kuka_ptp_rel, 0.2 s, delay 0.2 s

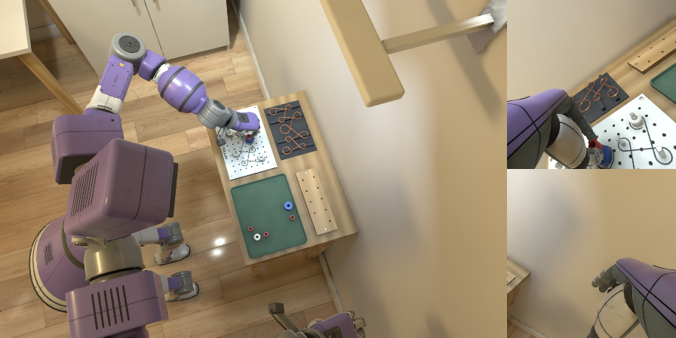R joints 21 117 20 111 102 -61 32, 473 -339 402, 0 0 -100, 100 0 0, 96, tips 15 -12 123, 21 106 124, 4 106 125, -13 107 122. L joints 87 73 -89 121 32 -54 69, 467 273 68, 0 0 -100, -100 -1 0, 3, tips 15 -34 124, 16 -60 125, 6 -45 63, -10 -42 56. Torso joints 433. Base. Camera 333 -258 1298, 9 32 -94, 96 -27 0

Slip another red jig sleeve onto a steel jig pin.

L: PTP_REL {A1 -0.73, A2 0.56, A3 -0.11, A4 -1.64, A5 0.23, A6 2.19, A7 -1.05}
L: GRIP(0.0)
